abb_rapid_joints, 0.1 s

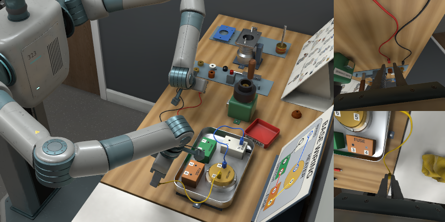R joints 93 24 -99 83 -74 93 -127, 610 -124 82, -27 -4 -96, 10 -99 1, 11. L joints 106 33 -134 114 81 -97 -8, 523 383 53, -4 70 -71, -100 -5 0, 27. Torso joints 705. Base. Camera 1068 -912 1245, -34 64 -69, 89 46 0
T_ROB_R: MoveAbsJ [92.8,23.9,-98.9,83.3,-74.4,92.6,-127.2], vmax, fine, tool0;
T_ROB_R: g_MoveTo 10.9;
T_ROB_L: MoveAbsJ [106.4,33.0,-134.3,114.4,81.2,-96.8,-8.3], vmax, fine, tool0;
T_ROB_L: g_MoveTo 26.9;
Set_torso [705.2];
Set_base [0.0,0.0,0.0];

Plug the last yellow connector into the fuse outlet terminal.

T_ROB_R: MoveAbsJ [96.7,26.2,-98.7,93.4,-80.9,86.4,-119.0], vmax, fine, tool0;
T_ROB_R: g_MoveTo 0.0;
Set_base [0.1,0.1,0.0];
